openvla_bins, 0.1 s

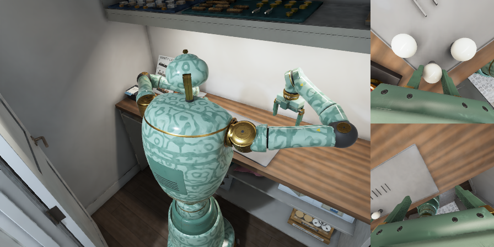R 474 -23 1042, 10 78 61, 56 47 -69, 110. L 55 -34 1434, 9 78 62, -13 63 -76, 43. Base. Camera 1772, -10 -77 -63

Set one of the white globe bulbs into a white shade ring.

128 128 128 128 128 128 255 128 126 127 128 128 128 86 128 128 128
